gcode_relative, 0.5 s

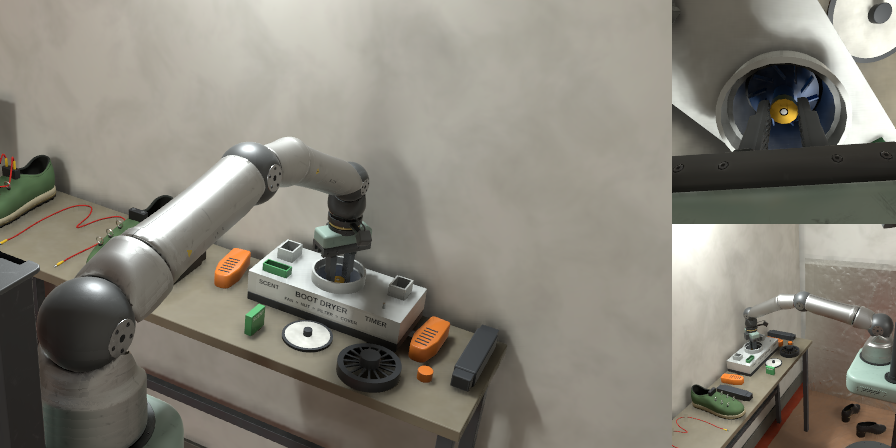R 753 -37 71, 0 0 -100, -82 58 0, 26. Base. Camera -631 -595 975, 82 34 -46, 43 -90 10

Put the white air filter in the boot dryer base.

G91 G1 X0.5 Y0.0 Z6.9 A0.0 B0.0 C0.0 S39.3
